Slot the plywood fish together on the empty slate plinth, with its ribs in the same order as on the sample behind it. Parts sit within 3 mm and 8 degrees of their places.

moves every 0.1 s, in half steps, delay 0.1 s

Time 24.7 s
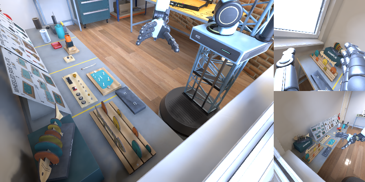C545 R527585417488507401404473509152t500408676i530590678m500590678r470590678e559469503

hold
R495496495500496500500t500503500i500497500m500497500r500497500
R490492485500490500500t500507500i500493500m500493500r500493500
R476482465502478501500t500510500i500490500m500490500r500490500
R463472444506466502500t500510499i500490499m500490499r500490499
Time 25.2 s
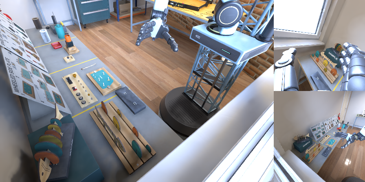C545 R525583413497507400404473501145t500414677i530583679m500583679r470583679e558469501

R451462429512456501500t500509499i500490499m500490499r500490499
R443456418518452503500t500508500i500490500m500490500r500490500
R441450412524452504500t500507500i500490500m500490500r500490500
R442450408528456505500t500507500i500489500m500489500r500489500
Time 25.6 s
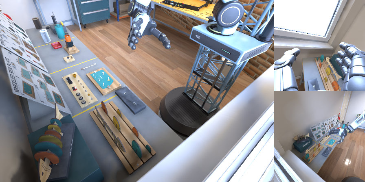C545 R514574396531520407410474465122t500424676i530570678m500570678r470570678e556469490

R444450408533462509500t500507500i500488500m500488500r500488500
R444450408536470512500t500507499i500488500m500488500r500488500
R444448408540476515500t500508499i500489500m500489500r500489500
R446448407541484517500t500509500i500489500m500489500r500489500
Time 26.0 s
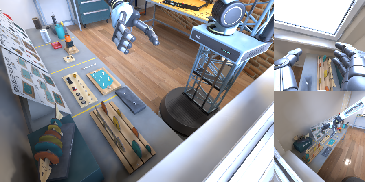C545 R503564377550546426425481437100t500433676i530556678m500556678r470556678e554471474

R446448407540490519500t500509500i500489500m500489500r500489500
R448448407540498521500t500510500i500488500m500488500r500488500
R450448408539504523500t500511500i500488500m500488500r500488500
R451448406539512525500t500511500i500488500m500488500r500488500
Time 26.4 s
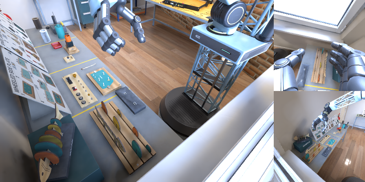C545 R491553358544572447429492430076t500443676i530543678m500543678r470543678e554474456

R451450406536518526500t500510500i500488500m500488500r500488500
R455456413531522525500t500511500i500488500m500488500r500488500
R463464428523522523500t500511500i500488500m500488500r500488500
R474474451514516518500t500512500i500488500m500488500r500488500
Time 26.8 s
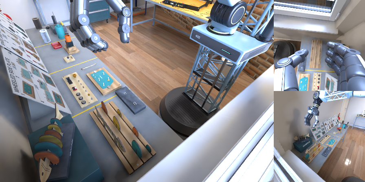C545 R481544340524589461421495439050t500455676i530528678m500528678r470528678e556480437

R484484473507510512500t500512500i500495500m500495500r500495500
R492494490t500512500i500495500m500495500r500495500
Rt500512500i500497500m500497500r500497500
Rt500512500
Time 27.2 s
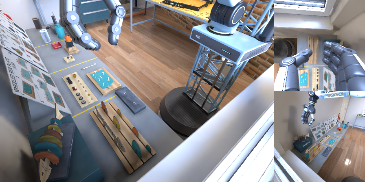C545 R479542336518591463419492442029t500468676i530521678m500521678r470521678e557481433

Rt500502499
Rt500507498i500495499m500495499r500495499
Rt500502500i500499500m500499500r500499500
R500502500t500504500i500501500m500501500r500501500
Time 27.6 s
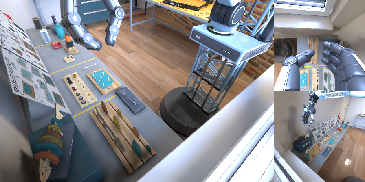C545 R479542336518591463419492442019t500475675i530518678m500518678r470517678e557481434

R500508500t500503501e503506497
R500514500t500504498i500498499m500498499r500498499e503516497
R500522500t500500501i500501500m500501500r500501500e502524499
R499528502t500501500e500530500
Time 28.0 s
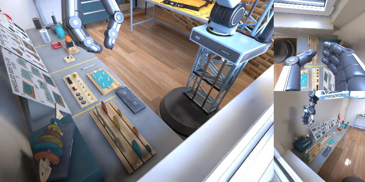C545 R479545336518591463419492442016t500479675i530518677m500518677r470518677e557484433

R499536502t500500501i500501501m500501501r500501501e500536500
R500542500e500540500
R501548498e500542500
R500550500e499542502
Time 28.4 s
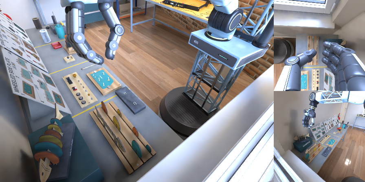C545 R479554336518591463419492442018t500478676i530519678m500519678r470519678e557492433

R499546502e499542502
R500540500e500542500
R500538500e500540500
R500542500e500538500
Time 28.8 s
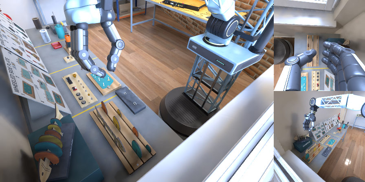C545 R479564336518591463419492442018t500478676i530519678m500519678r470519678e557501433

R500540500e502538501
R500536500e502540501
R500538500e500540500
R499540502e500538500
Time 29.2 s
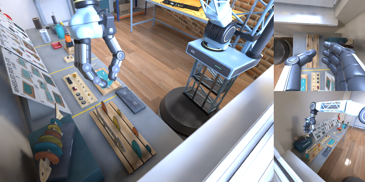C545 R479572336518591463419492442018t500478676i530519678m500519678r470519678e557509433

R500540500e500538500
R502534501e502538501
R500538500e502540501
R500540500e500540500
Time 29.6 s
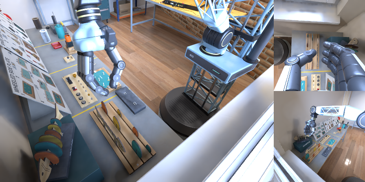C545 R479580336518591463419492442018t500478676i530519678m500519678r470519678e557518433

R500542500e500540500
R500538500e500540500
R500538500e500540500
R500538500e500540500
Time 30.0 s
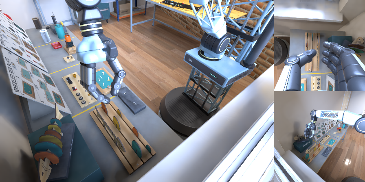C545 R479589336518591463419492442018t500478676i530519678m500519678r470519678e557526433

R499538502e500540500
R499538502e500540500
R500540500e500540500
R500540500e500540500
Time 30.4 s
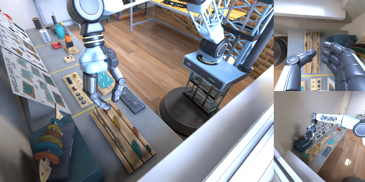C545 R479598336518591463419492442018t500478676i530519678m500519678r470519678e557535433

R500538500e500540500
R500538500e500540500
R500540500e500540500
R500540500e500540500
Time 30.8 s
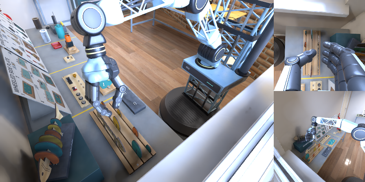C545 R479606336518591463419492442018t500478676i530519678m500519678r470519678e557544433

R500538500e501540502
R500540500e501540502
R500540500e502540501
R500540500e502540501
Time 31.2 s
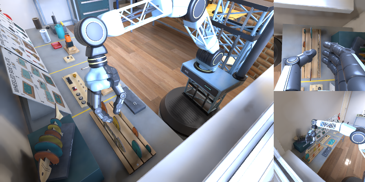C545 R479615336518591463419492442018t500478676i530519678m500519678r470519678e557552433

R502538501e500540500
R499540502e500540500
R500538500e500540500
R500532500e500540500
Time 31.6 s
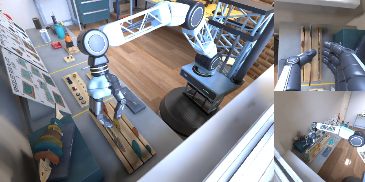C545 R479623336518591463419492442018t500478676i530519678m500519678r470519678e557561433

R500524500e500536500
R500514500e500524500
R500508500e500510500
Re502502501
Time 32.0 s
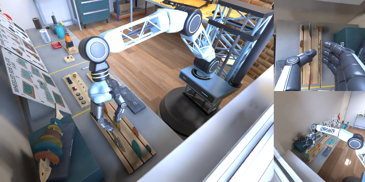C545 R479627336518591463419492442018t500478676i530519678m500519678r470519678e557566433

hold
hold
hold
R498506499
R496516499
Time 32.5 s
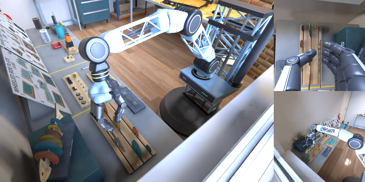C545 R479628336518591463419492442018t500478676i530519678m500519678r470519678e557566433

R492530498
R488540497498502501500
R490550497
R494552500
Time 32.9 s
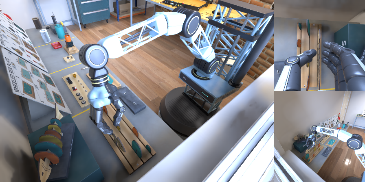C545 R477636335517591462418491443017t500478676i530519678m500519678r470519678e556568433

R498552499
R500546500t500501500i500497500m500497500r500497500
R502532501t500505500i500494500m500494500r500494500
R500518500
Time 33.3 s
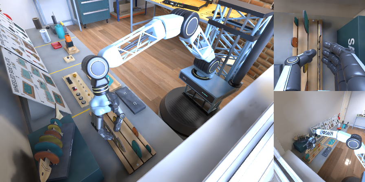C545 R477645335517591462418491443014t500480676i530517679m500517679r470517679e554569433

R500508500t500505500i500494499m500494499r500494499
Rt500505500i500494499m500494499r500494499
Rt500505500i500494500m500494500r500494500
Rt500505500
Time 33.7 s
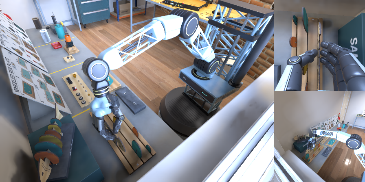C545 R476646335517591462418491443002t500485676i530510678m500510678r470511678e554569433

Rt500503499i500500499m500499500r500499500
R500498500t500510495i500497497m500496497r500496497
R500490500t500516492i500493496m500493496r500492496
R500476500t500517491i500491496m500491495r500491495
R500452500t500517492i500491497r500490496
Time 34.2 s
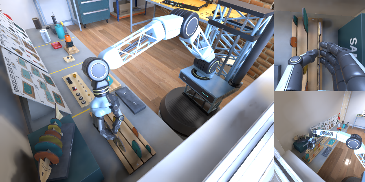C545 R476645335517591462418491443000t500487675i530509677m500509678r470510678e555568433

R501430502m500491496
R506416516
R511414534
R522424564
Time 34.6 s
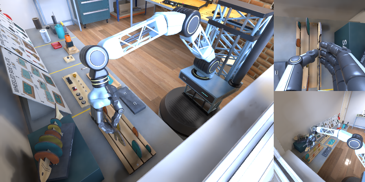C545 R477630337517591462418491443000t500487675i530509677m500509677r470509677e558564436

R532440589
R537464607
R540486612
R540500612
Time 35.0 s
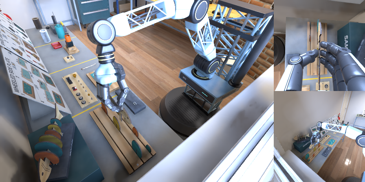C545 R484619357516591461418490443000t500487675i530509677m500509677r470509677e570550450

R540508612
R540524612
R540538612
R536550599
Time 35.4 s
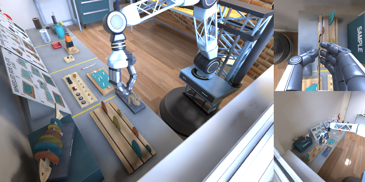C545 R493623381516591461418490443000t500487675i530509677m500509677r470509677e583541463

R529556578
R517558546
R507552521
R502538507
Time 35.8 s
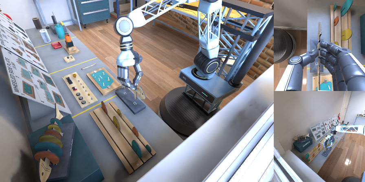C545 R498635395516591461418491443000t500487675i530509677m500509677r470509677e587539467

R499522502
R500510500
hold
hold
